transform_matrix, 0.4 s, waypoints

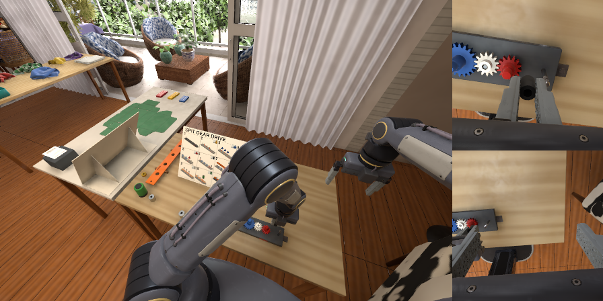R 481 -240 1121, 0 0 -100, 0 -100 0, 110. L 391 -68 886, 0 1 -100, 6 -100 -1, 16. Base. Camera 49 26 1598, 66 25 -71, 35 -94 0
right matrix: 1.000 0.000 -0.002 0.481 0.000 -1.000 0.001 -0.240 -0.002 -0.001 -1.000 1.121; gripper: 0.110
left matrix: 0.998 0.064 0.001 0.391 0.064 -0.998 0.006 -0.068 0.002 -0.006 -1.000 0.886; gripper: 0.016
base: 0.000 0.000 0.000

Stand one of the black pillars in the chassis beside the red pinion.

left matrix: 0.998 0.064 0.003 0.382 0.063 -0.998 0.001 -0.096 0.003 -0.001 -1.000 0.876; gripper: 0.000
